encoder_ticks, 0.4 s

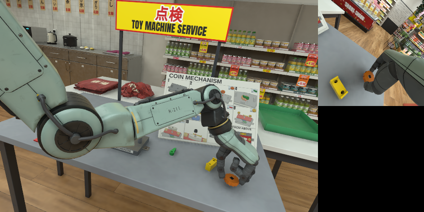R joints 36 24 75 -30 -77 54, 539 -442 39, -1 0 -100, 2 -100 0, 23, tips 19 27 149, 20 84 150, 8 53 77, -13 50 68. Torso joints 773. Base. Camera 13 -368 419, 88 32 -35, 38 -92 10
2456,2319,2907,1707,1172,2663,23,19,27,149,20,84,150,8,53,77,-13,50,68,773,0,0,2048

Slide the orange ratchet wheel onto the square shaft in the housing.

2359,2227,3111,1730,1086,2585,8,20,37,147,21,74,148,9,54,76,-14,50,68,773,0,0,2048
